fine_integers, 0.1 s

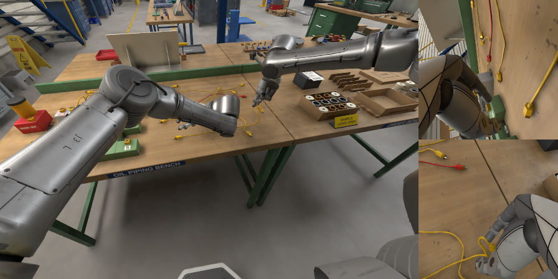R 715 -313 126, -14 38 -91, 63 -68 -38, 16, tips 15 28 134, 16 73 135, 7 47 80, -11 43 71. L 687 27 73, -15 85 -51, -98 -18 0, 16, tips 15 -28 134, 16 -73 135, 7 -47 80, -11 -43 71. Base. Head -9 46. Camera 136 -15 536, 68 -10 -72, -15 -99 0
71483,-31270,12551,-25503,-9540,20,1575,1486,2824,13443,1639,7302,13519,710,4735,8041,-1081,4345,7145,68664,2689,7263,-17572,14657,9991,1583,1486,-2818,13437,1622,-7330,13513,707,-4712,7989,-1079,-4303,7087,0,0,0,-1514,8006

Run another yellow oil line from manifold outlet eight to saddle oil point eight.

71502,-31328,12559,-25504,-9536,16,1572,1456,2782,13405,1623,7295,13513,704,4737,8034,-1079,4345,7154,68451,2913,6559,-17569,14664,9972,1420,1486,-3018,13437,1622,-7230,13513,701,-4707,7993,-1081,-4349,7034,9,2,1,-1520,8005
